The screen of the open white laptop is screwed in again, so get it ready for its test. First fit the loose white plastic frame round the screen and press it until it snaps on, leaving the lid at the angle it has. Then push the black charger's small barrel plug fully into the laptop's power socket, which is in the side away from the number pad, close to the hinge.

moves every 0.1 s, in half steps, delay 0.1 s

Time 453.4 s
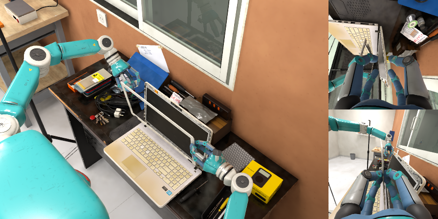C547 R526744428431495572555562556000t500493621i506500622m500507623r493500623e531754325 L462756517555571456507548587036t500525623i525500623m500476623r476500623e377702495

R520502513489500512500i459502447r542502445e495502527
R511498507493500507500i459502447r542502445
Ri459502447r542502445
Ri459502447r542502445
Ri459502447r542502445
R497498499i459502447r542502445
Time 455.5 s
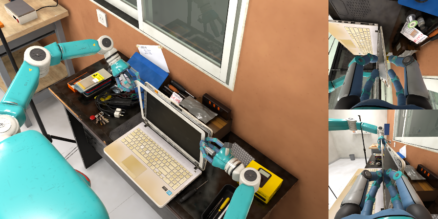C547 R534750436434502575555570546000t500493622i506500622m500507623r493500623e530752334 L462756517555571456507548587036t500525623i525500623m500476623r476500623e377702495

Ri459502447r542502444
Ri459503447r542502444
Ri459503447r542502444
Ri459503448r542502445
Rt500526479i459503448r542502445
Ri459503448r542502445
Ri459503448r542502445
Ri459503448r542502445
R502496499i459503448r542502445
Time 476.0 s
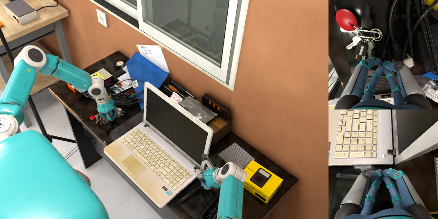C547 R536797426460582542591541506004t500491623i509500624m500509623r491500624e535741336 L433803513518598503490499599000t500507623i514500624m500496621r494500622e371701495

L518500477500490500500e524490497
L519500474497492499500e524492497
L516500473496492500500
L515500474498488501500
L514500477500488500500
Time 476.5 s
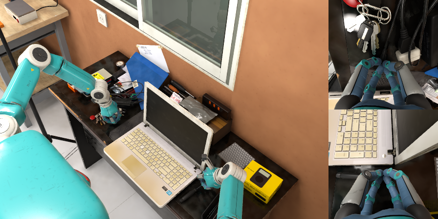C547 R536797426460582542591541506004t500491623i509500624m500509623r491500624e535741336 L437803507517598504480500598000t500507623i514500624m500496621r494500622e378699494

L516500480499488498500
L514500484497490499500e512506500
L510500489500492500500e501510502
L507500493e501510502
L504500495500498500500e503506501
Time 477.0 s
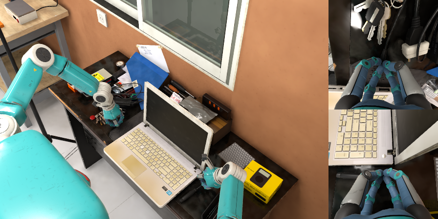C547 R536797426460582542591541506004t500491623i509500624m500509623r491500624e535741336 L440803504516598506471499596000t500507623i514500624m500496621r494500622e380699494

Le498506501
L502500496
L502500496499500498500
Lt500484490
L500496500t500490494i481500489m500511492r513500491
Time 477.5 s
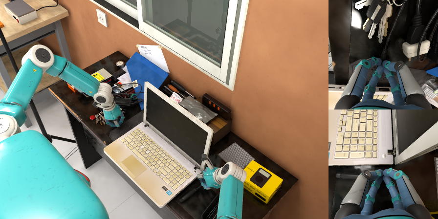C547 R536797426460582542591541506004t500491623i509500624m500509623r491500624e535741336 L440803504516598506471499596000t500507623i514500624m500496621r494500622e379700494

L497492502497502499500t500502498i494500495m500496498r498500497
L490488506494510499500t500511500i504500498m500486501r488500500
L485488510493518500500t500512500i506500499m500486502r487500501
L481494512492522498500t500511501i507500501
L480498513490520499500t500504501
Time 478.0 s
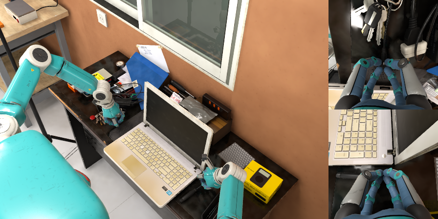C547 R536797426460582542591541506004t500491623i509500624m500509623r491500624e535741336 L439802505517599501478503597016t500516623i516500622m500486622r486500622e376700495

L485500510493516500500i502500500
L492500505496510500500t500499500
L497498502
hold
hold
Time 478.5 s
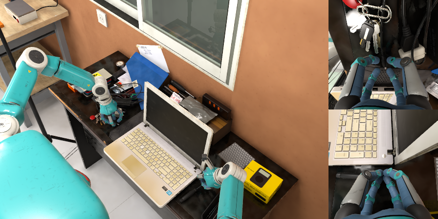C547 R536797426460582542591541506004t500491623i509500624m500509623r491500624e535741336 L436802507517598493490509599025t500520623i520500623m500481623r480500623e372704495

hold
L497498499500486500500
L494498501500470500500
L493500504502466499500
L495502503502472499500
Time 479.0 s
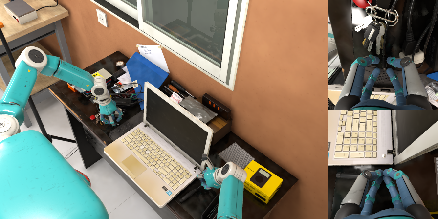C547 R536797426460582542591541506004t500491623i509500624m500509623r491500624e535741336 L435802508518598496476509597025t500520623i520500623m500481623r480500623e372703495

L496504500500484500500
L498506501
L498508501
L499506498500500500500
L499504498i500500501
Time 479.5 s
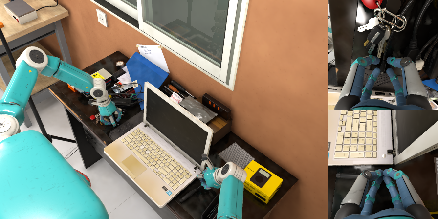C547 R536797426460582542591541506004t500491623i509500624m500509623r491500624e535741336 L434804508518598498466508594025t500520623i519500622m500481623r480500623e372703495

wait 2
Lt500496500i497500501m500505500r505500500
hold
Lt500496500i497500501m500505500
L498502497t500496500i497500501m500505500r505500500
Lt500496500i497500501m500505500r505500500
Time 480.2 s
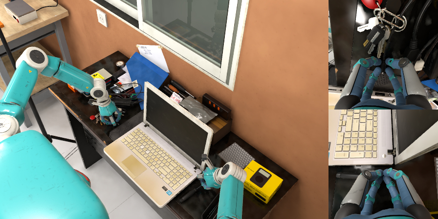C547 R536797426460582542591541506004t500491623i509500624m500509623r491500624e535741336 L435804508518598498466508594017t500515623i514500622m500485623r484500623e372703495

Lt500501500i496500501m500501500r505500500
Li498500500m500500499r500500499
Lt500494497i493500496m500511495r510500495
Li494500496m500511495
Lm500509496
